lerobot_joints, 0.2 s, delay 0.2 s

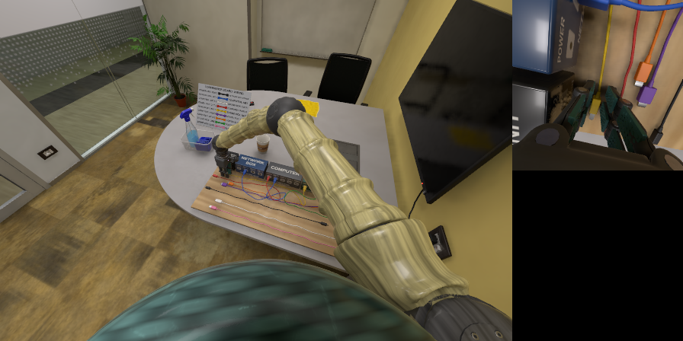R joints 92 -4 33 57 -48 -47 -16, 879 56 31, 0 0 -100, -85 53 0, 22. Torso joints 790. Camera 128 -12 886, 65 -10 -75, -15 -99 0
{"j1.pos": 91.9, "j2.pos": -3.6, "j3.pos": 33.0, "j4.pos": 56.9, "j5.pos": -48.4, "j6.pos": -46.6, "j7.pos": -15.5, "grip.pos": 19, "t1.pos": 790.4}

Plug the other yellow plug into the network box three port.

{"j1.pos": 92.3, "j2.pos": -3.5, "j3.pos": 33.0, "j4.pos": 57.3, "j5.pos": -48.3, "j6.pos": -46.7, "j7.pos": -15.4, "grip.pos": 20, "t1.pos": 790.5}
